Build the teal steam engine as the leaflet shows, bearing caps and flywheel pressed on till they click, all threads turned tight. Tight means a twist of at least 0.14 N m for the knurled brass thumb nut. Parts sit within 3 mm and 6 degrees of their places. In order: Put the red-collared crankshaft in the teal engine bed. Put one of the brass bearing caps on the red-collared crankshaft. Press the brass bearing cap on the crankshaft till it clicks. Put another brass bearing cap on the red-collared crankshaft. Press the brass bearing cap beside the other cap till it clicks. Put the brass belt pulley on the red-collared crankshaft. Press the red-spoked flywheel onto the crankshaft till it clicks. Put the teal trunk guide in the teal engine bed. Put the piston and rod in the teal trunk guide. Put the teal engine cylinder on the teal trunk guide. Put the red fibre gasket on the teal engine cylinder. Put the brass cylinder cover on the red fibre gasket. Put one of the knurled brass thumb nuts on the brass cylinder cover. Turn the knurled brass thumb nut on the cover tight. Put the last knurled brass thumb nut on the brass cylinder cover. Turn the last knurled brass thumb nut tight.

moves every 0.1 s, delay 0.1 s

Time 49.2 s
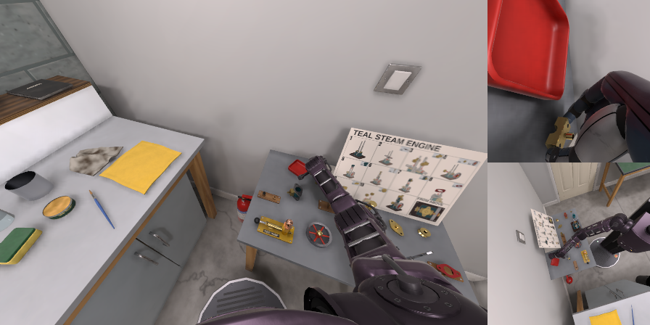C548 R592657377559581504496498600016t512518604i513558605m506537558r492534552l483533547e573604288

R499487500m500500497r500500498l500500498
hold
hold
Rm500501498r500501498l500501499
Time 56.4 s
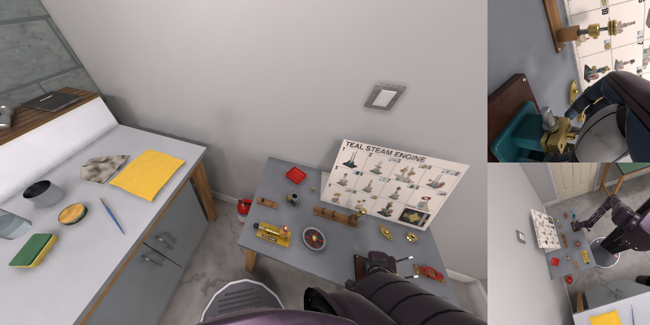C548 R612659273557580483531498595025t512513604i512565605m506536557r491535549l482533545e583596196

R498494501498501494500m500501503r500500503
R498491501498502491500m500501502r500500502l500499502
R498490502497502490500r500500502l500500501
R498491502498502492500l501500501
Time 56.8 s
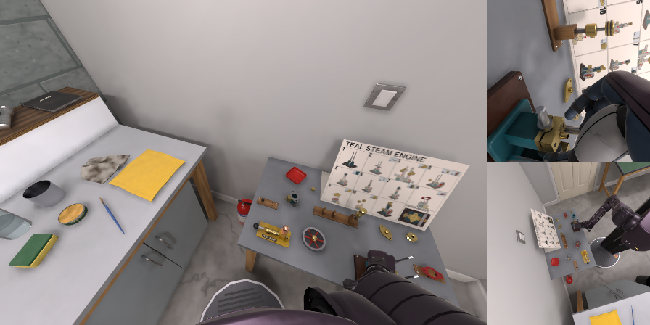C548 R612657273562576481532498595025t512513604i512565605m505537562r491534554l482533549e581598196

R498495501499501496500
hold
hold
Rt500512500i500488500
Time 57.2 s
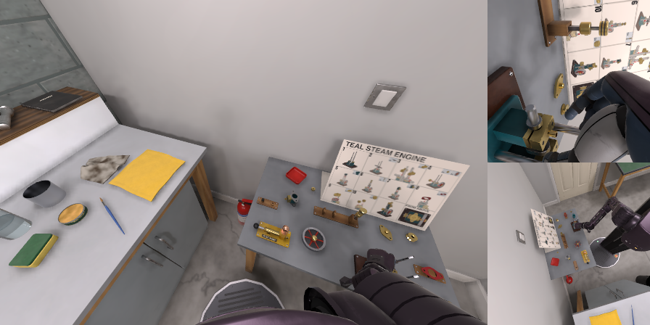C548 R612654273567571479533497594025t512514604i513565605m505537562r491534555l482533550e580600197

hold
Rt500509500i500491500
Rt501511497i502489497m500500499r500500499l500500499
Rt500502500i500497500m500500501r501500500l500499500
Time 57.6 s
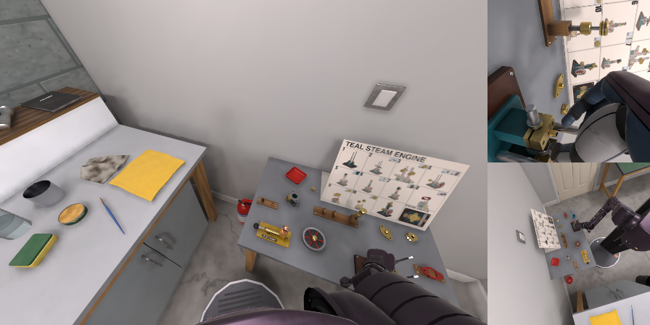C548 R612654273567571479533497594009t512524605i513555605m505537562r491534555l482533550e580600197

Rt501511496i502487496m500500499r500500499l500500499
Rt499498501i499503501m500500501r500500501l500500501
Rt501511496i502489496m500500499r500500499l500500499
R499501501t500495502i499507502m500500501r500500501l500500501
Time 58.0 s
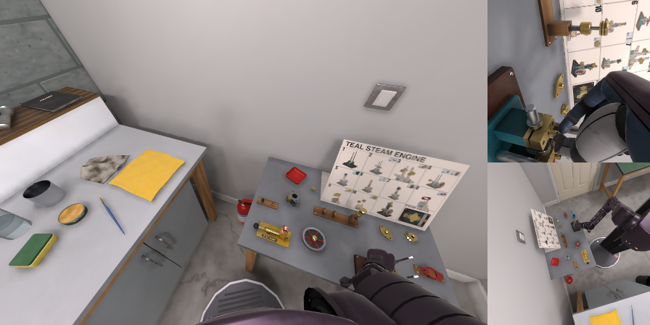C548 R612654273567571479533497594000t513532602i514545603m505537562r492534555l482533549e580600197

R499504501t500495502
R499506501
R499507500t500495501
R499507500t500498500
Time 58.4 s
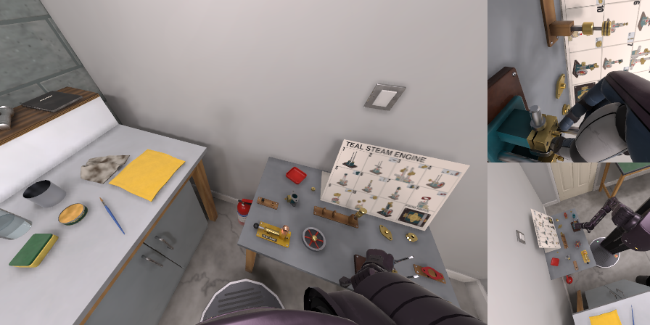C548 R612656273567571479533497594003t513528604i513551605m505537563r492534556l482533550e579601197

R499508500
R499508500
Rt502499501i500501501
Rt502504499i500497499m500500499r500500499l500500499
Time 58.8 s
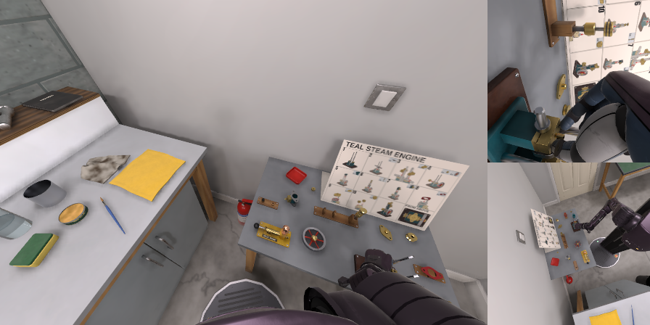C548 R612657273568570479533496594004t511527604i513551605m505537563r492534556l482533550e579602198

Rt503511497i502491497m500500497r500500498l500500498
Rt503515495i502487495r500500497l501500498
R500506500t503512496i502488496m500500497l501500498
R499500499t503513496i502488496m500500497r500500498l501501498
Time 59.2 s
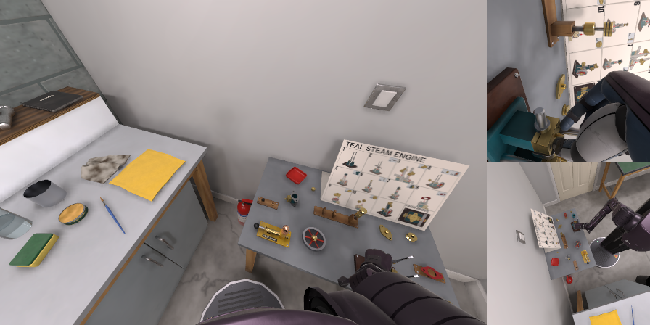C548 R612657274568570479533496594002t511529604i513551604m505537561r492534554l482533549e579602198

R498492500t503512496r500500498l501500498
R492482504t502510497m500500497r500500498l500500498
R483474507t500506498i500497499r500500498l500500498e491505498
R476475508t499492502i498509503m500500502r500500502l500500502e477515499
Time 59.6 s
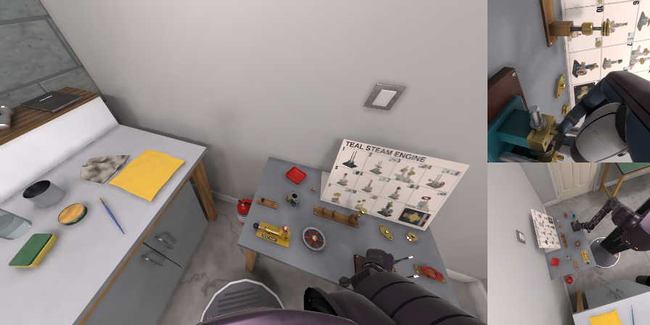C548 R611654273567571479533497594000t513534602i514543602m505537557r492534551l483533546e579601197

R475479509t500492502e470521501
R484487507i499507502e480515503
R493495503m500500502r500500502
R499500501m500500502l500500502
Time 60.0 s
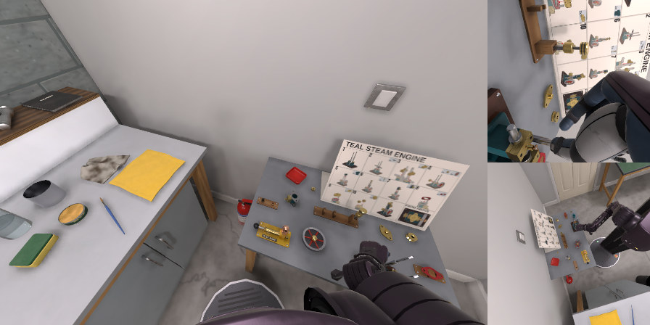C548 R603645276567571479533497594004t513527604i513551605m505537559r492534553l482533548e570607197

Rr500500502
Rm500500502
R499499505501501501500e497504504
R501498513504502504500e492512511
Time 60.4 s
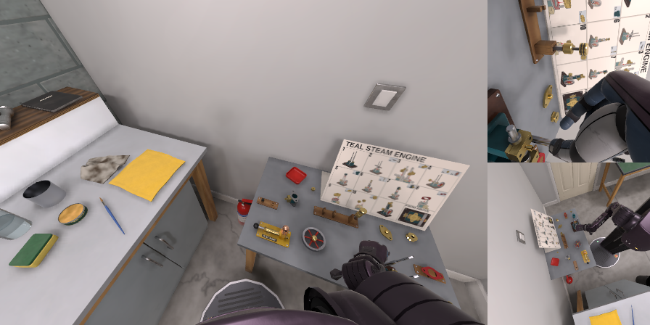C548 R602645276567571479533497594005t513526604i513552605m505537561r492534555l482533550e570607197

R503497524507504507500e493518520
R504496533510506510500
R505495538512508512500
R505495539512508513500
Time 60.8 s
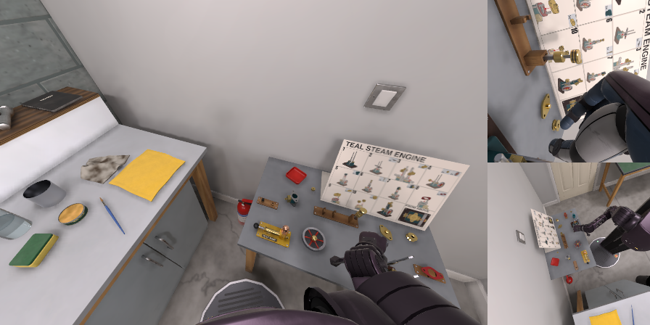C548 R604645285559578482538492592005t513526604i513552605m505537562r492534555l482533550e568613204

R505495540513508512500
R505495539513508512500
R505495539513508512500
R506495538512507512500
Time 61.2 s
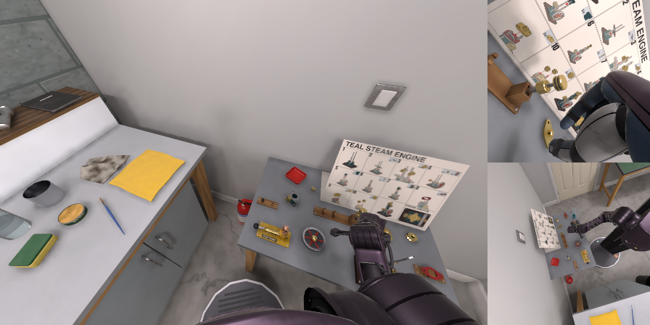C548 R605643301543590491551485585005t513526604i513552605m505537562r492534555l482533550e569620219

R505496538512507513500
R505496538513508513500
R505496535512507511500e500503531
R504496528509506508500e501501525
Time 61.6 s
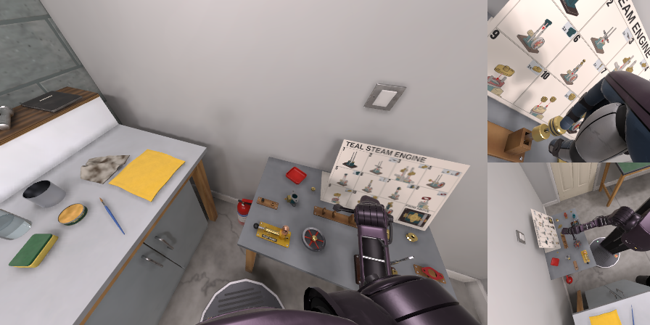C548 R608642317525597503563481575005t513526604i513552605m505537562r492534555l482533550e568623234

R502497518506504505500
hold
R499499501501500501500
R499500499
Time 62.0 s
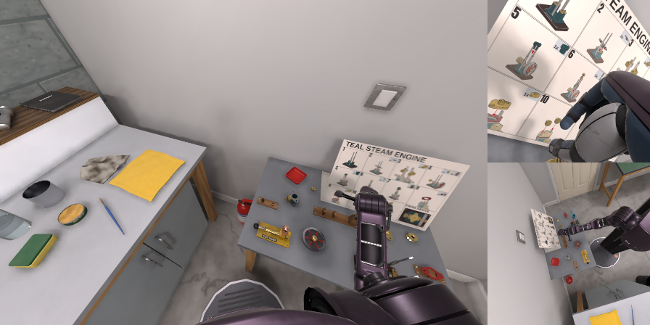C548 R609641325517598511569480570005t513526604i513552605m505537562r492534555l482533550e569624242

hold
R499500500 B500500499
B500498492
B499496479
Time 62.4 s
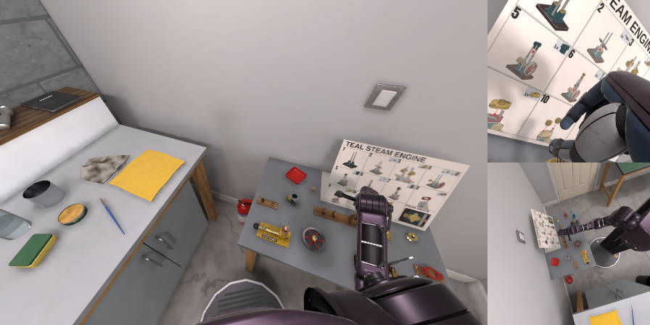C548 R609641325516598511569480570005t513526604i513552605m505537562r492534555l482533550e569624241

B498493464
B497491450
B497488438
B496486431
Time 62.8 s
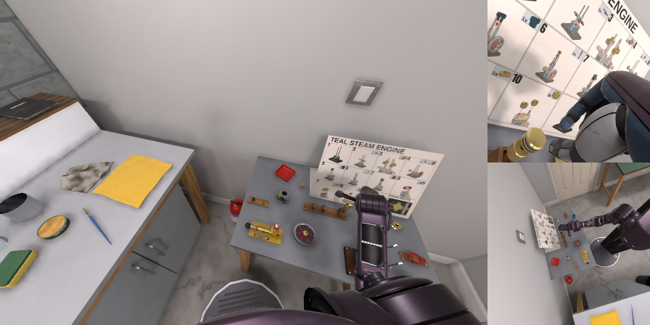C548 R609641325517598511569480570005t513526604i513552605m505537562r492534555l482533550e569624241

B496485425
B496486424
B496486424
B496487430
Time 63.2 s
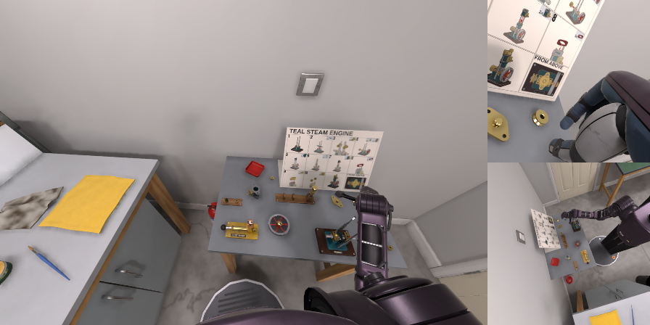C548 R609641325516598511569480570005t513526604i513552605m505537562r492534555l482533550e568624241

B497488438
B498490450
B498493464
B499496479
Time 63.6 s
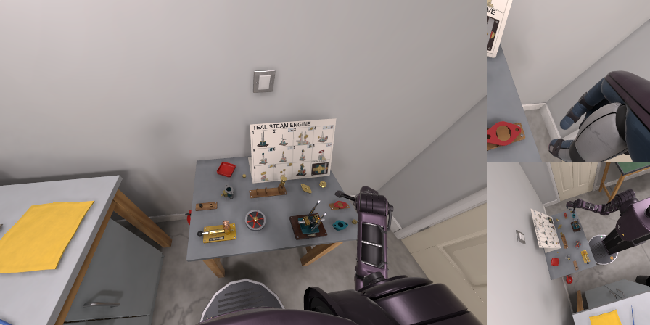C548 R608641325516598511569480570005t513526604i513552605m505537562r492534555l482533550e568624242

hold
hold
hold
hold
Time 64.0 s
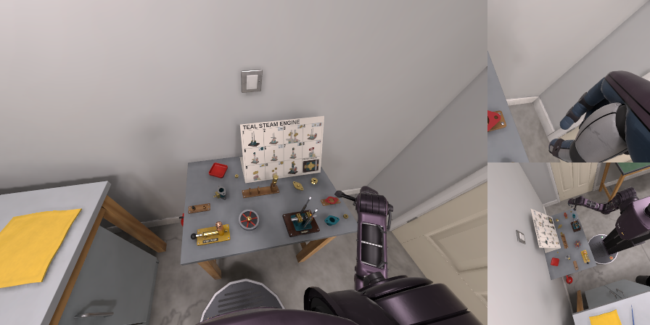C548 R609641325516598511569480570005t513526604i513552605m505537562r492534555l482533550e569624241

hold
R496488501502501502500t500495500i500505500
R492477503504503504500t500486500i500515500
R491476505505503505500
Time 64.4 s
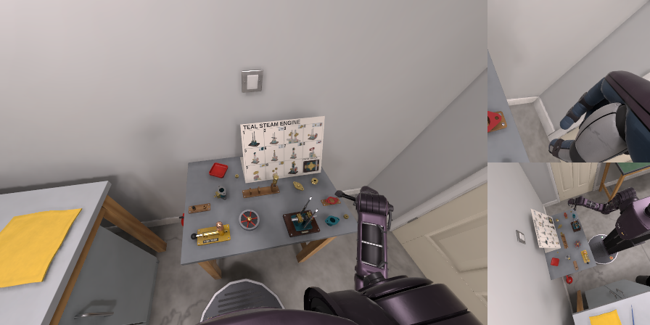C548 R608640325516598512569480569007t513525604i513553605m505537562r492534555l482533550e569624242

R492481506505503505500
R494484506505503504500e506497507
R495482507505503503500e548475489
R494485506504502503500t500499500e580451480
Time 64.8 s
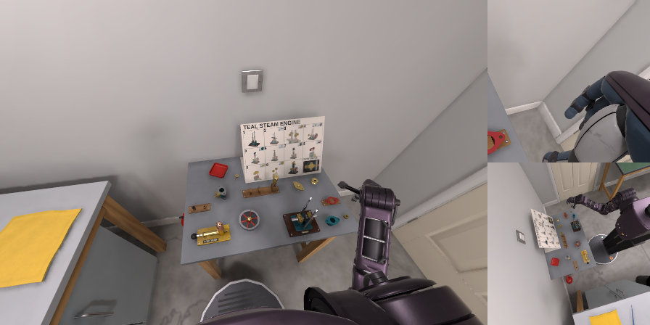C548 R605631328510598519574480565026t513513604i513567605m505537562r492534555l482533550e569623245

R491489506503502505500e576444487
R485498517506504508500e535470508
R478506533509506510500e498500524
R476516543511507511500e477518531
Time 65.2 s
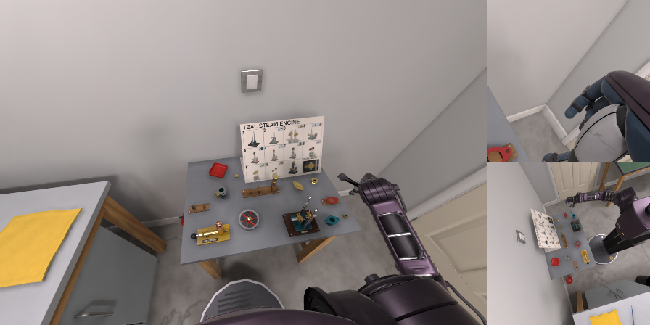C548 R601627332505597525578481560027t513512604i513567605m505537562r492534555l482533550e592607243

R478523545511507511500e471521530
R483532543512507512500
R488537540512507511500
R494543535512507511500
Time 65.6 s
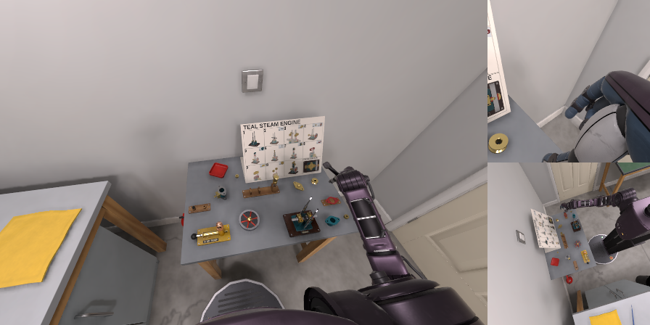C548 R593636350493592539586486549027t513512604i513567605m505537562r492534555l482533550e583615254

R499546533512507511500
R502549530512507511500
R503549529511507510500
R503542523509506508500
